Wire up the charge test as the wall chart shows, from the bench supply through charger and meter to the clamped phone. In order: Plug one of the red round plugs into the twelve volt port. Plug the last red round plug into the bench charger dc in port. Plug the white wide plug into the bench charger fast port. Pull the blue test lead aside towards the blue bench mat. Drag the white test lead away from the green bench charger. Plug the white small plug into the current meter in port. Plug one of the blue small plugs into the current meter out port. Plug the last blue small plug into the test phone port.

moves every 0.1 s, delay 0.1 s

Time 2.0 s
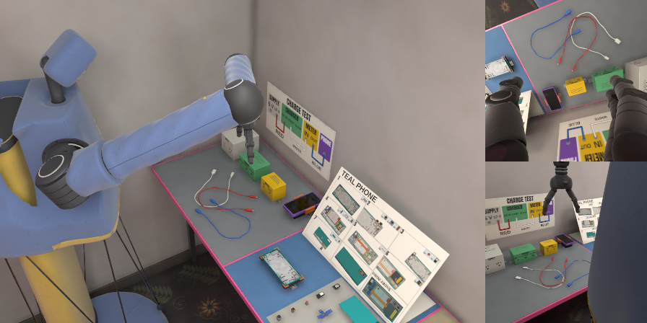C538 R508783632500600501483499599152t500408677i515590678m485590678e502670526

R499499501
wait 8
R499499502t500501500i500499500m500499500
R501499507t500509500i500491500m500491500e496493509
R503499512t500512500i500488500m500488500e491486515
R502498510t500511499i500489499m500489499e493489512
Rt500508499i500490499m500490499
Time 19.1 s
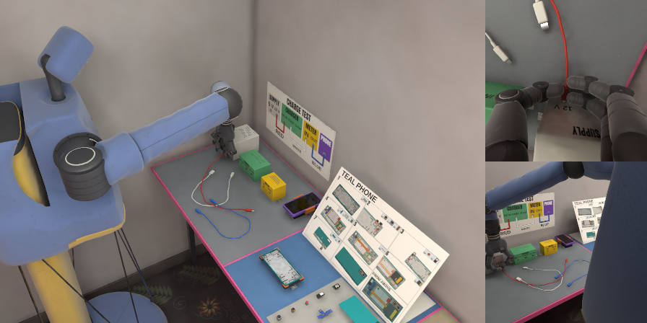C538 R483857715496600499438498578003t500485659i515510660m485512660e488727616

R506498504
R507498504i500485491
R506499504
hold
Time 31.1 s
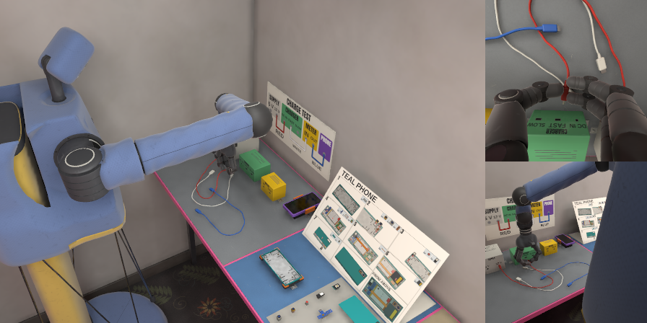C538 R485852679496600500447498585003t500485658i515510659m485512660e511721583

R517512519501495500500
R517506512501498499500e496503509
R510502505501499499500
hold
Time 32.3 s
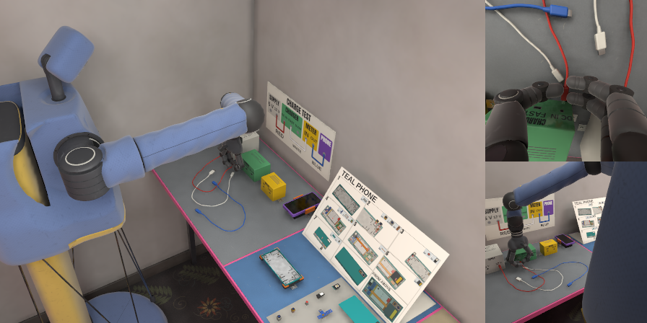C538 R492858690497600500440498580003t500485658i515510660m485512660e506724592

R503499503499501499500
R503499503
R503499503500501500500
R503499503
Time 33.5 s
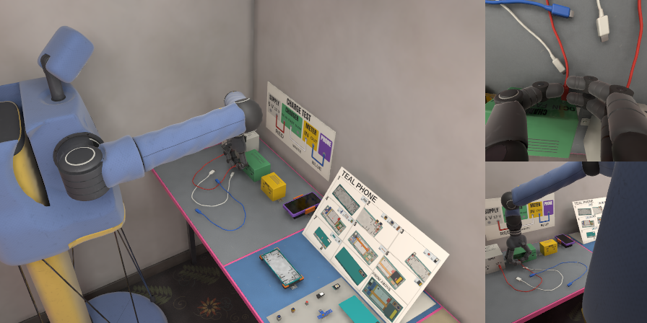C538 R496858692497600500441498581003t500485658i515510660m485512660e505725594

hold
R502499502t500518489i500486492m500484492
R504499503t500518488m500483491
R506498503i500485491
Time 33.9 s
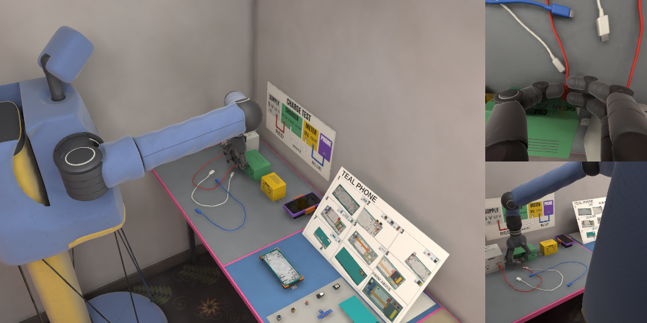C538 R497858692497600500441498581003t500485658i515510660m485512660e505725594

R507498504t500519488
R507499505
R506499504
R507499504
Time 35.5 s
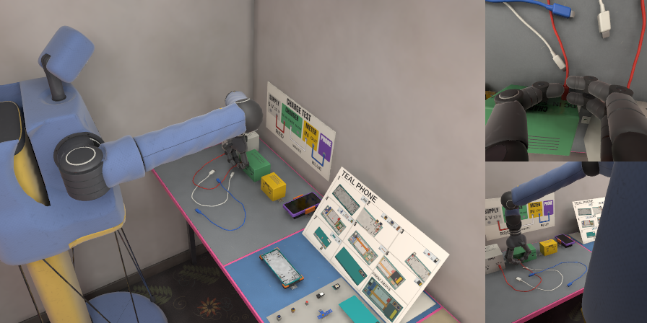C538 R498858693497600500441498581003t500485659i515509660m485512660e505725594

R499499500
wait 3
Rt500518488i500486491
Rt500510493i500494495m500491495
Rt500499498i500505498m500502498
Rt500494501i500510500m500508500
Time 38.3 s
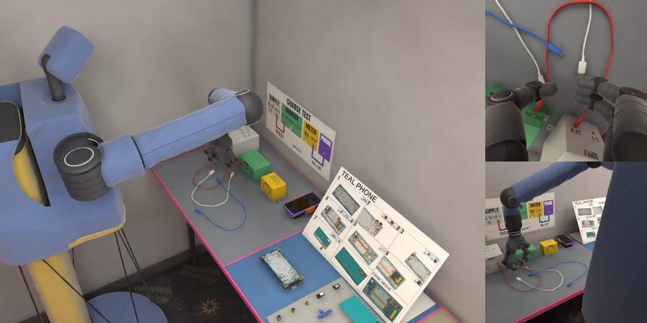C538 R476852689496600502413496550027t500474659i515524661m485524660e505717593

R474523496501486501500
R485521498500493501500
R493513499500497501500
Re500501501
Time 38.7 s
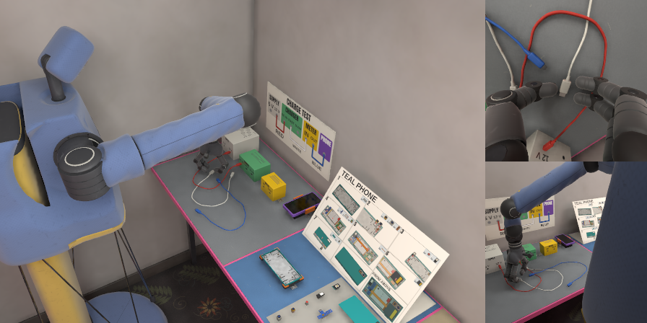C538 R466861687495600502406495532027t500474659i515525661m485524660e503721597

hold
hold
hold
hold
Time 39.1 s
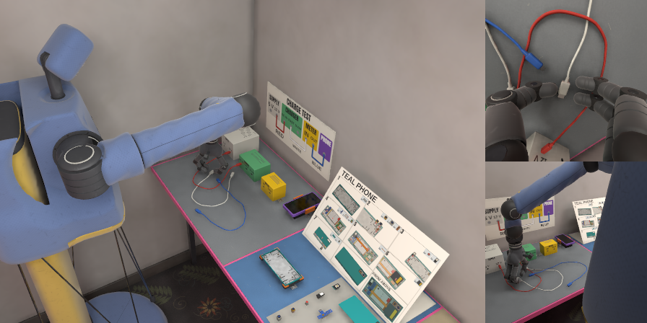C538 R466861687495600502405494532027t500474659i515525661m485524660e503721597

R500499500
R500499500
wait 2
R499500500
R499502499500501500500
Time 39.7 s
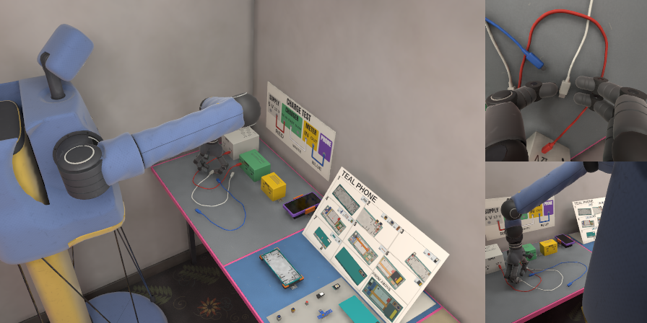C538 R466861687495600502406494532027t500474659i515525661m485524660e503721597

R499503499500503500500
R499503499500503500500
R499503499500502500500
R499503499
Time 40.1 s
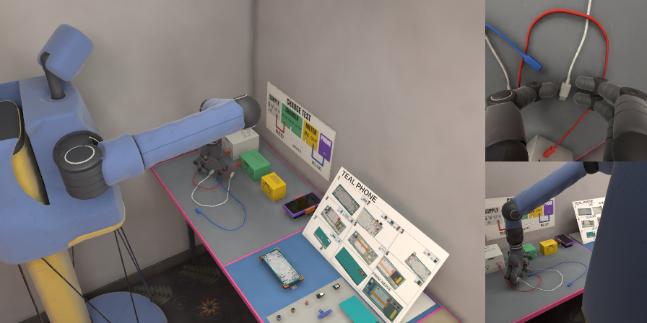C538 R466863687494600502407494535027t500474659i515525661m485524660e503723596

R499503500
R499503500
R499503500
R499503500
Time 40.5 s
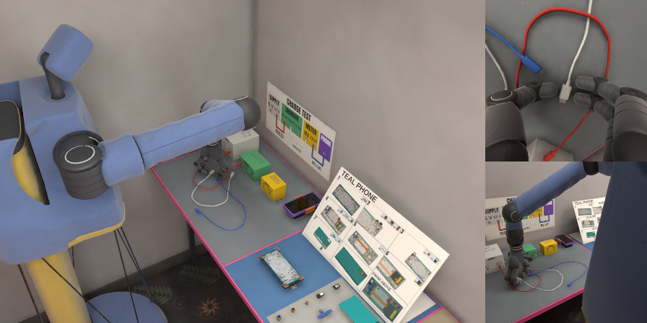C538 R466865687494600502407494536027t500474659i515525661m485524660e504724596

R499499500
hold
hold
hold
hold
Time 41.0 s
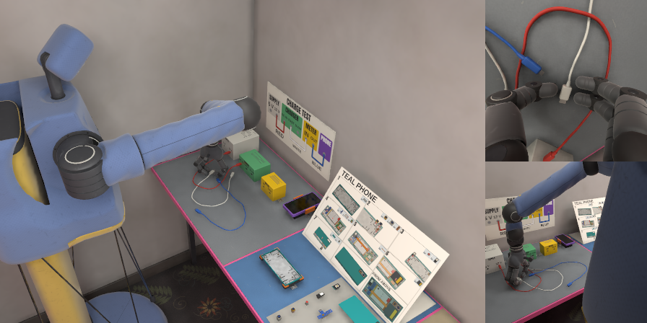C538 R466865687495600502407494536027t500474659i515525661m485524660e504725596

hold
Rt500504500i500497500m500497500
Rt500507500i500494500m500495500
Rm500495500
Ri500494500m500495500
Rt500502500i500494500m500495500
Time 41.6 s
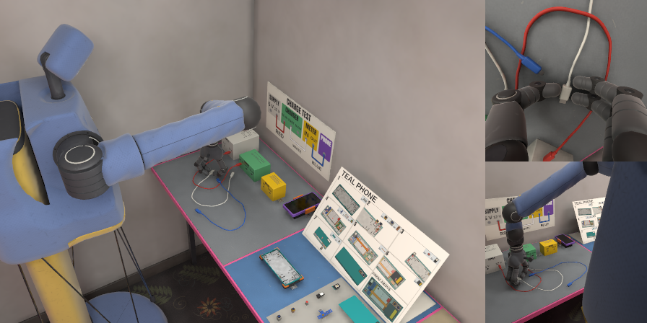C538 R466865687494600502407494536016t500481659i515519661m485520660e504725596

Rt500502500i500494500m500495500
Rt500503500i500494500m500495500
Rt500499500i500498500m500500499
Rt500503497i500497497m500497498
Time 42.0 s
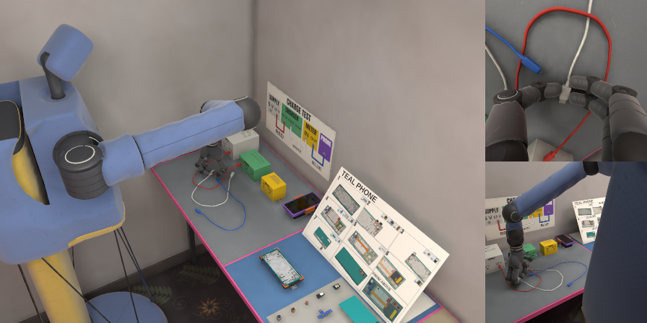C538 R466865687494600503407494536010t500482659i515514661m485515661e504725596

Rt500510494i500491495m500491496
Rt500516491i500487493m500487494
Rt500515492
Rm500487494
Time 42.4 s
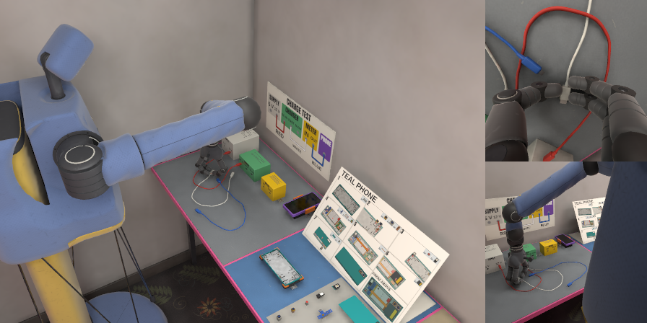C538 R466865687494600502407494536008t500483658i515511659m485515660e504725596

hold
hold
hold
R501485500500501499500
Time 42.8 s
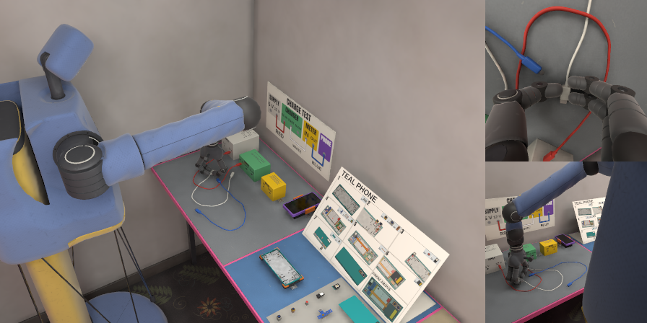C538 R466865687494600502407494536007t500483659i515511660m485515660e504725596

R505471497500504499500
R517461491500511500500
R530462483499519500500
R543478478499526500500e518492467
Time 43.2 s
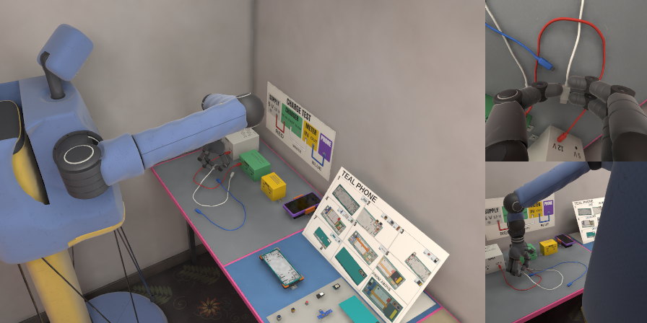C538 R472853684496600503411495546007t500483659i515511660m485515660e506719592

R548500477498529500500
R544515487499524500500
R534520500499515500500
R526516508499507499500
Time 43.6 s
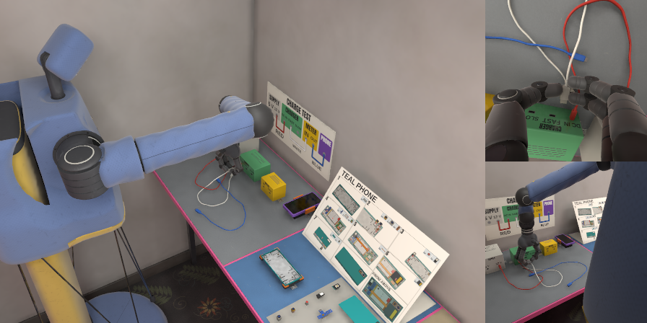C538 R491854677496600503434495575007t500483659i515511660m485515660e513720579

R518509511500503499500
R510502507
hold
hold
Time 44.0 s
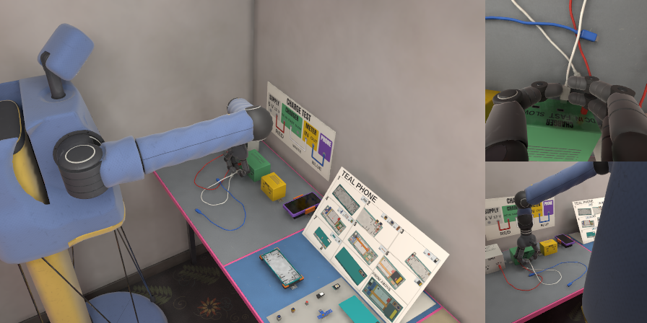C538 R498857680496600503437495578007t500483659i515511660m485515660e513724580

hold
hold
hold
R498500501
hold
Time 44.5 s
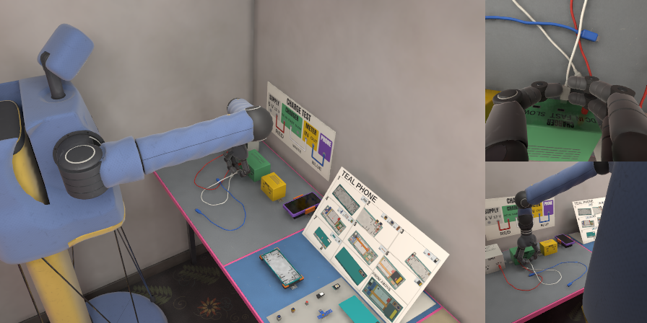C538 R498858680497600503437495578007t500483659i515511660m485515660e513724580

hold
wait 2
R501498501500501500500
R503498502
R504498503500501500500e498498504
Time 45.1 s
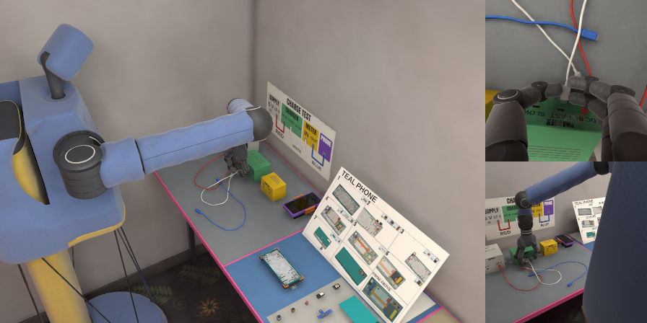C538 R499858680497600503438495578007t500483659i515511660m485515660e513724580

R504498503e497499506
R504498503
R503499503500501499500
R502501502
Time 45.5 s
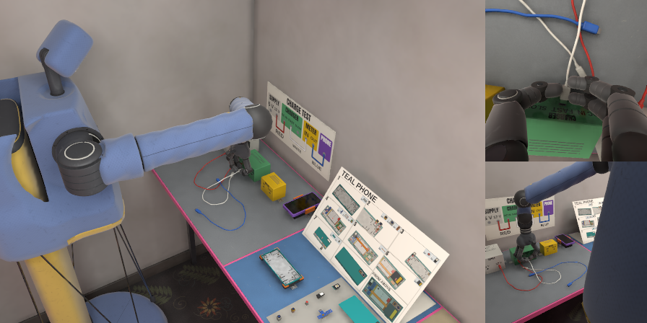C538 R501857681497600503438495579007t500483659i515511660m485515660e512723581

R503498503
R504499503
R502499503
hold
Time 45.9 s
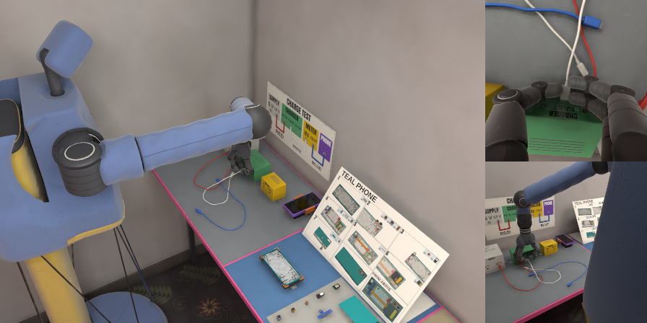C538 R502857682497600503439496579007t500483659i515511660m485515660e512724582

hold
R502499502t500517489i500487492m500485492
R503499503t500518488i500486491m500484491
R504499503
R504499504
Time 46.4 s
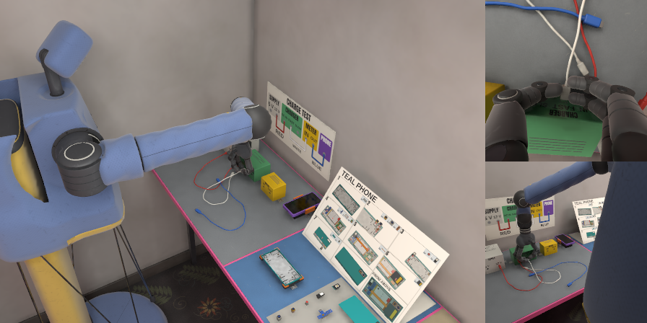C538 R503857682497600503439496579007t500483659i515511660m485515660e512724582

R505499504
R506499505
R506499505
R505499505
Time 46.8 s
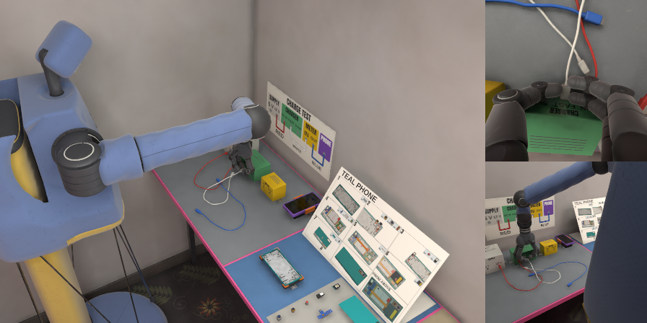C538 R504857683497600503439496579007t500483659i515511660m485515660e512724583

R505499505
hold
hold
R501499502
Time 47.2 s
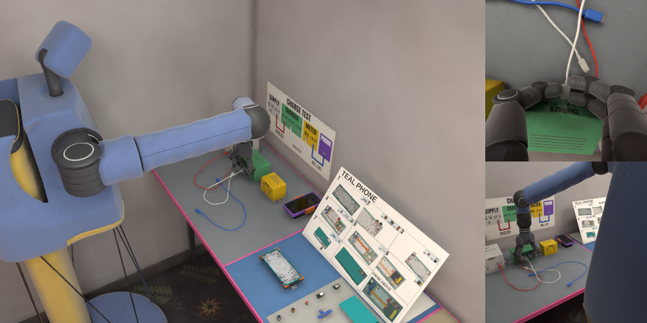C538 R504857683497600503439496579007t500483659i515511660m485515660e511724583

R498499500
R497499499
hold
hold
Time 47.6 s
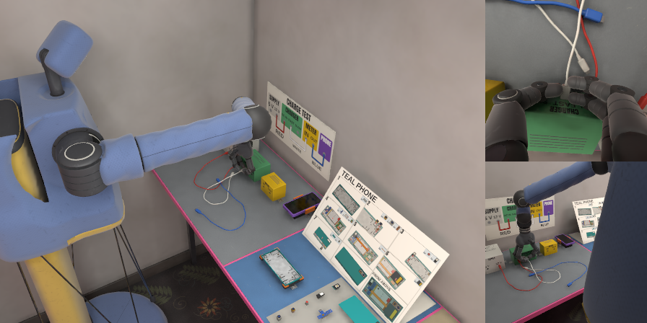C538 R504857683498600504439496579007t500483659i515511660m485515660e512724582

hold
hold
Rt500510494i500493496m500492496
Rt500499500i500499500m500499500
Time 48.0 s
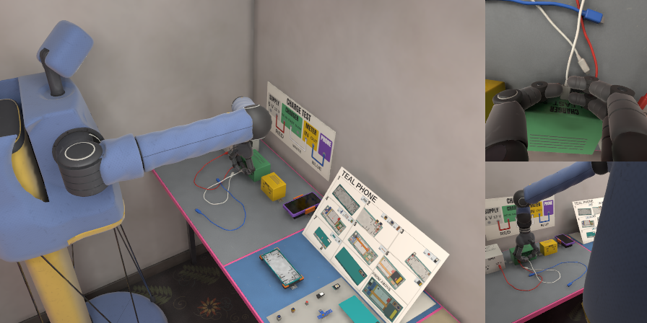C538 R504857683497600503439496579007t500483659i515511660m485515660e512724582

Rt500498500i500502500m500501500
Rt500497500i500503500m500503500
R498499500t500496500i500505500m500504500
Rt500493500i500510500m500507500
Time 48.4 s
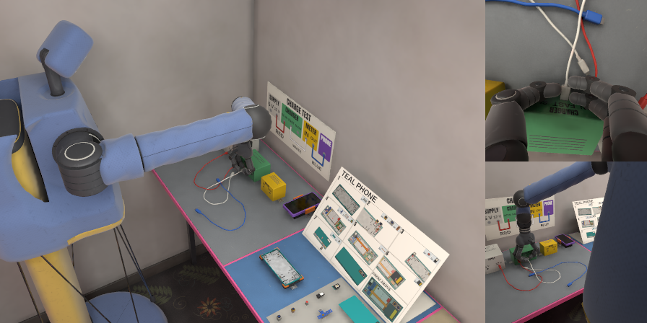C538 R504857683497600503439496579012t500480659i515513660m485517660e512724582

Rt500496500m500505500
hold
hold
Rt500501500m500501500
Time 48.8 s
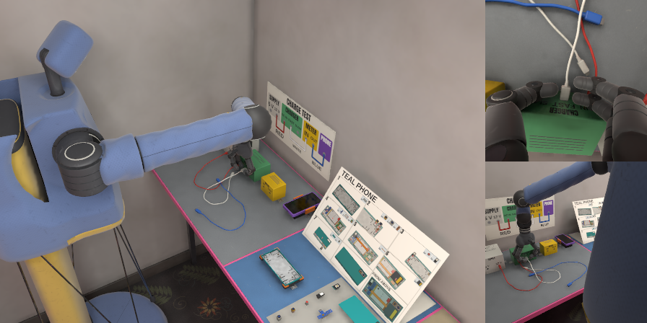C538 R503857683497600503439496579024t500475659i515522660m485522660e512724582

R499496500
R498491500
R497486500
R496483499
R495484498
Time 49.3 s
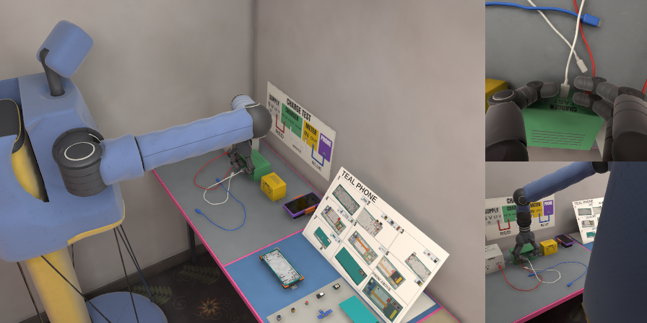C538 R503854683497600503439496579023t500476659i515522660m485523660e512722582

R495487497
R496491498
hold
hold
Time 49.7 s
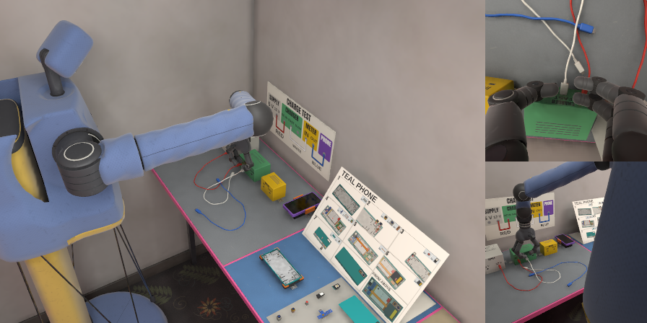C538 R502849682498600503439496579023t500476659i515522660m485523660e513719580

hold
R498500491500489501500t500502499i500499499m500499499e501495497
R497501479500477501500t500504498i500497499m500497499e504488490
R497502468500466500500t500502499i500499500m500499500
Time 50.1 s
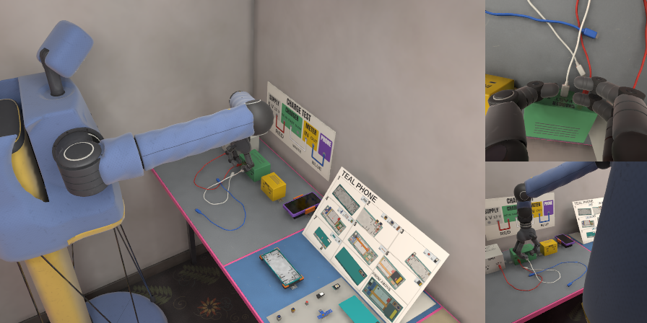C538 R501849679496600503431495572022t500477658i515522660m485522660e513718579

R496502461500458500500t500503499i500498499m500497499
R496501456500454501500t500499501i500500501m500500501e507479479
R495501455500452501500e506476479
R495503456500452501500e504477482
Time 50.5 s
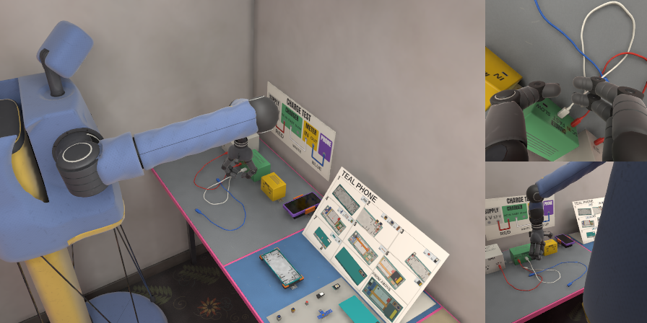C538 R500851662496600501402496518018t500479658i515520660m485520660e516709571

R495506458500454501500e503482484
R496510463500460501500e503489486
R496515469500466501500e507509483
R498518478499476500500e507520488
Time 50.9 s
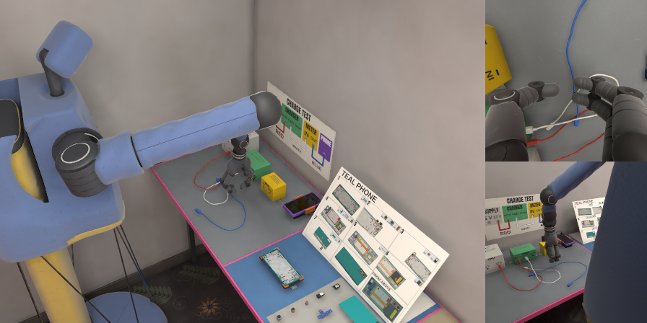C538 R498854645496600498411496455020t500478658i515520660m485521660e518700563

R498519486499486500500e504519496
R498512494500494500500e501511501
R498503499500498500500
hold
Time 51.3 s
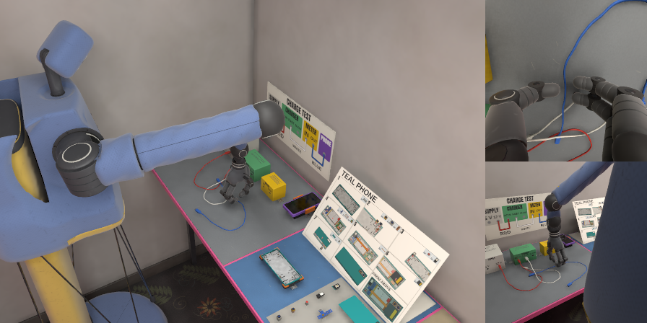C538 R498861639496600497421495439020t500478658i515520660m485521660e520706560

hold
R499500500m500499500
R500502500t500502499i500498499m500497499
R500503501t500501500i500499500m500499500
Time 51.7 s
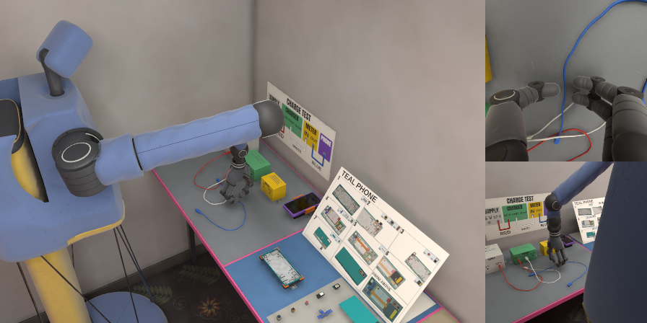C538 R498861639496600497421495439019t500478658i515520660m485520660e520706560

R499504501t500503499i500497499m500497499
R499504501t500505498i500495498m500496498
R499504500t500501500i500499500m500499500
R499503500t500499501i500501501m500501501
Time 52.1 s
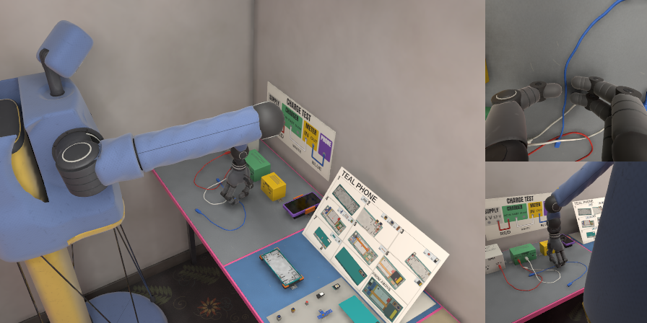C538 R498863639496600497421495439012t500482657i515517659m485517659e520708560

R499503501
R499503501
R499503501e502509497
R499503500e503513494
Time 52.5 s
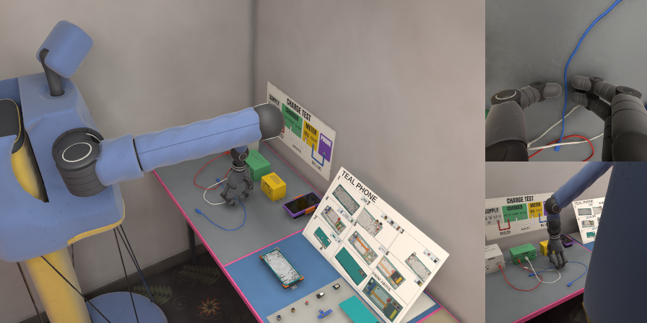C538 R498865639496600497421495439015t500481658i515518660m485518660e520709561

R499499500t500499501e500499500
Re498496505
hold
hold
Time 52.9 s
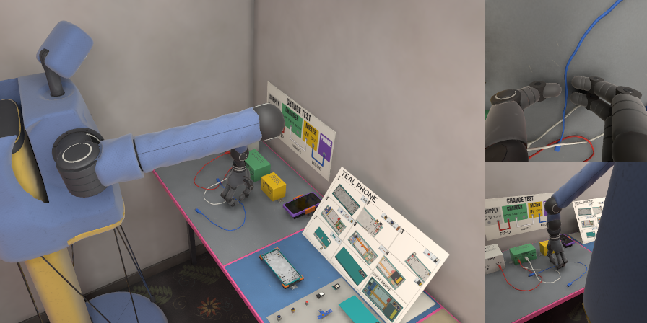C538 R498865639496600497421495439015t500480658i515518660m485518660e520709561

R499499500
hold
Rt500504501i500496500m500496500
Rt500505500i500495500m500495500
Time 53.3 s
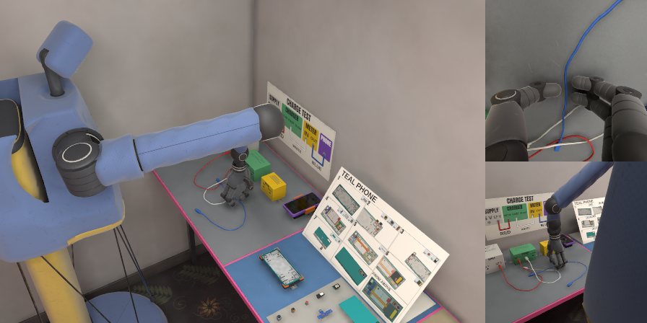C538 R498865639496600497421495439015t500480658i515518660m485518660e520709560

Ri500495500m500495500
Rt500504500i500495500m500495500
Rt500503500i500495500m500495500
Rt500503500i500495500m500495500
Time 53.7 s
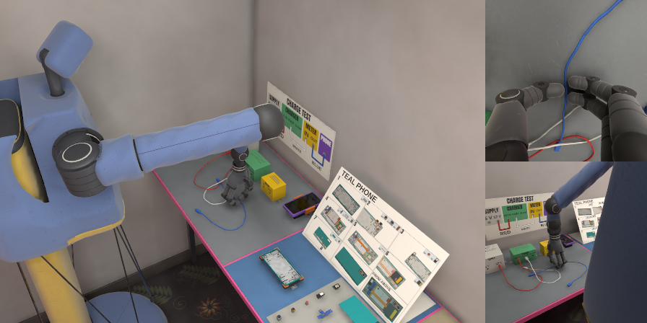C538 R498865639496600497421495439003t500486658i515512660m485512660e520709560

Rt500504500i500495500m500495500
Rt500504500i500495500m500495500
Rt500504500i500495500m500494500
Rt500504500i500495500
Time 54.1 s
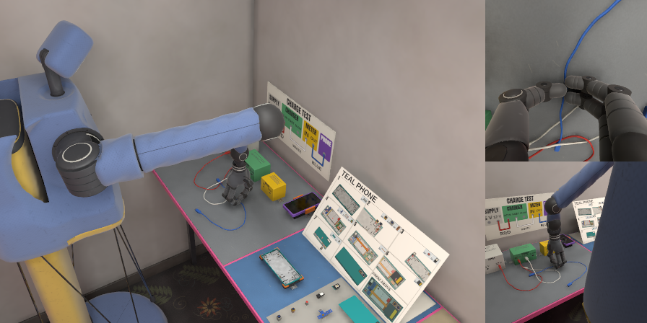C538 R498865639496600497421495439000t500490659i515507661m485507661e520709560

Rt500500499i500499499m500498499
Rt500503498i500497498m500496498
Rt500506496i500495496m500495496
Rt500508496i500494497m500493496
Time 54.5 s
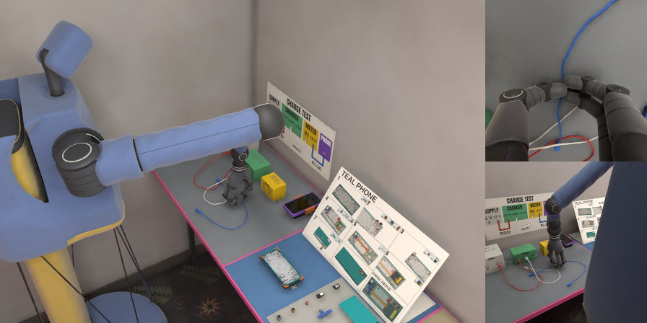C538 R498865639496600497421495439000t500490659i515505661m485505661e520709560

Rt500507496i500494497m500494496
hold
hold
R504497490500501500500
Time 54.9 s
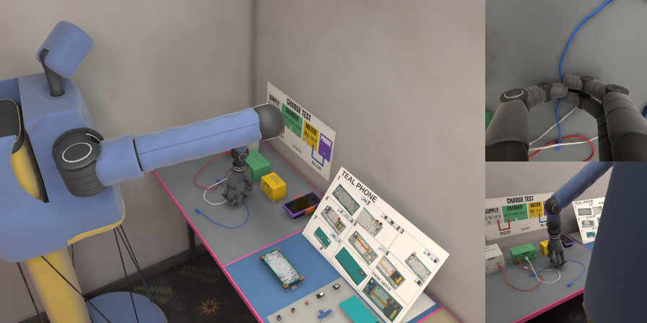C538 R498865639496600497421495439000t500491659i515504660m485505661e520709560

R510495479500502500500e509507471
R515495471500503500500e512513459
R517498468500503500500e510510460
R517499468499503500500
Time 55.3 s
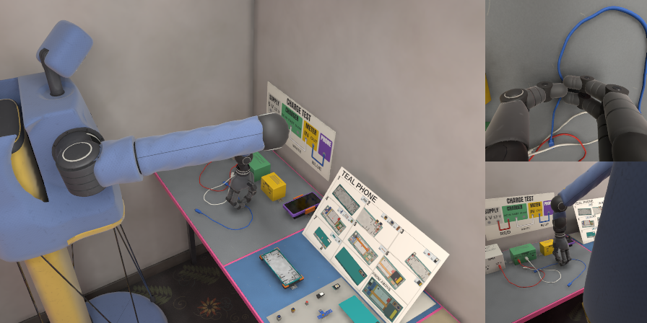C538 R503864630496600498419495441000t500491659i515504660m485505661e523711550

R516498469499503500500
R515498469499504500500e506504463
R515499467499505500500e506515457
R515499466499506500500
